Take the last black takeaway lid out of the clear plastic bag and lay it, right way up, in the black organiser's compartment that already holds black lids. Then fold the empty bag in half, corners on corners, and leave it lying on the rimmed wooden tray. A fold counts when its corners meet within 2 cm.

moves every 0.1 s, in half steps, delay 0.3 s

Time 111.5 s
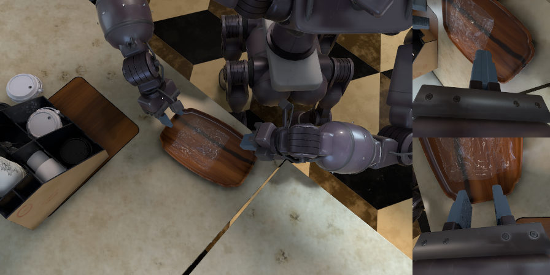C567 R492734358538588473441501419035e451665446 L538727343439574528568567470000e644730344

R510530488
R503530497500500500500
R501528499499500499516
R500516500
R499506499
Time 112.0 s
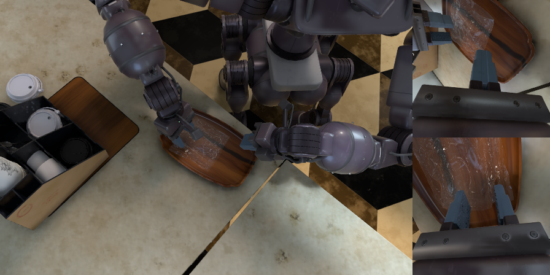C567 R498742350530593478440500420040e449666432 L538727343439574528568567470000e644730344

R497500500
hold
hold
R500498500
R500484500
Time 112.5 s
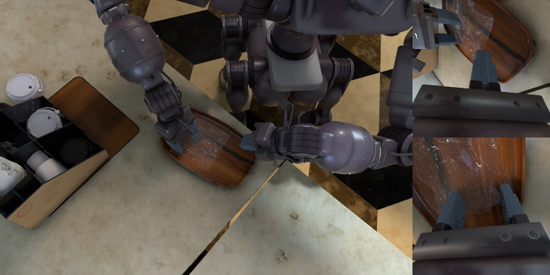C567 R498746350530593478440500420056e449666430 L538727343439574528568567470000e644730344

R497470503
R485462513497500497500
R472460528495498491500
R458460543489498485500e517514601
R452466549488498484500
R467480532491500490500
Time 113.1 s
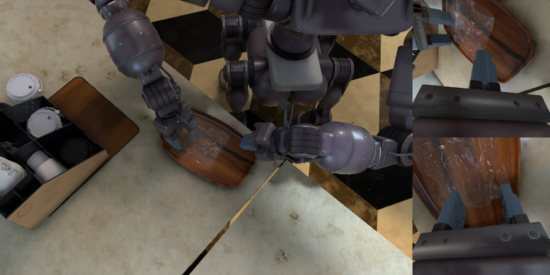C567 R496740351531592477440500420056e449667436 L538727343439574528568567470000e644730344

R488494511
hold
L500500500
R497494503500500500538 L506494497500500500540
R475472514 L529476482500500500540
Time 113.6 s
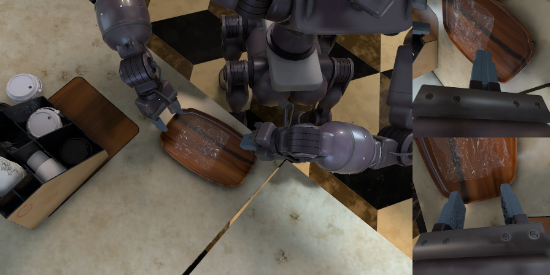C567 R488733360540586470441500419056e453670456 L538727343439574528568567470000e644730344

R453446529501500501500 L554456464500500500540
R442432537 L567442458500500500540
R445436534 L563446459500500497540
R465462518e512492525 L538468473500500497540
R488488505 L513488491500500500540
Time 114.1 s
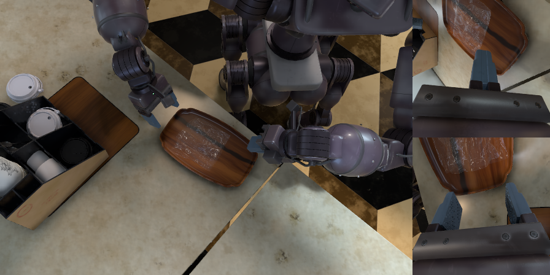C567 R483727363540587470441500419076e455671462 L544722339439574528568567470002e649728342

L500500500500500500540
L500502500500500500535
hold
hold
hold
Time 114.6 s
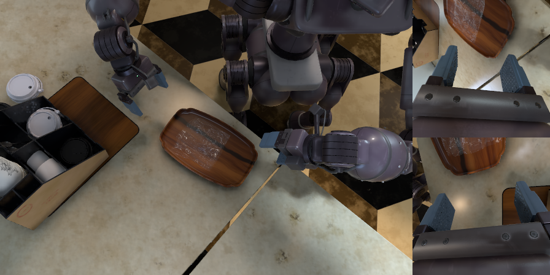C567 R475718368540587471441500419094e458670468 L553715333439574528568567470074e654724339

R500500500
hold
hold
hold
hold
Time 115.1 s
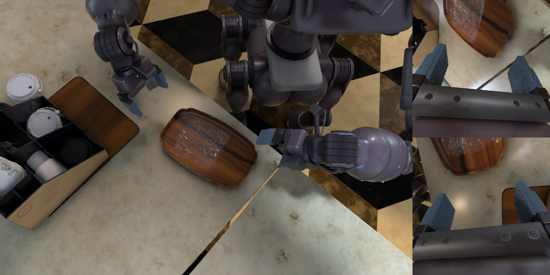C567 R475718368540587471441500419094e458670468 L553715333439574528568567470094e654724339

hold
hold
hold
hold
hold
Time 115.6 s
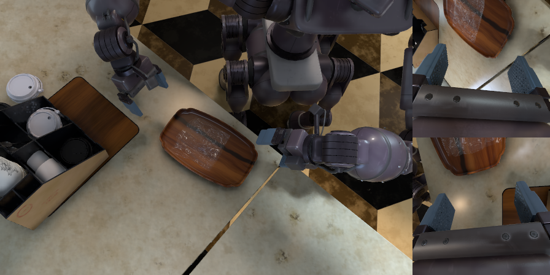C567 R475718368540587471441500419094e458670468 L553715333439574528568567470094e654724339

done
